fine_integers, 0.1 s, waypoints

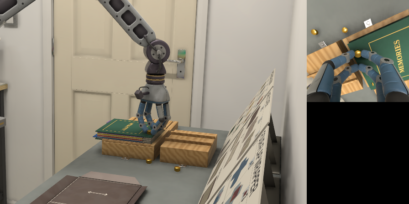R 517 -560 908, 0 0 -100, 37 93 0, 12, tips 19 -14 146, 18 15 146, -18 7 143, -18 -5 143. Camera -889 -939 1304, 94 26 -21, 27 -96 4
51662,-56039,90815,5883,30842,-7,1218,1858,-1350,14638,1842,1468,14631,-1842,730,14329,-1842,-461,14281

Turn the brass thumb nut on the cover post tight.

51050,-56731,90815,13666,28271,-14,0,1858,-145,14143,1842,-296,13857,-1842,-151,13941,-1842,346,13899
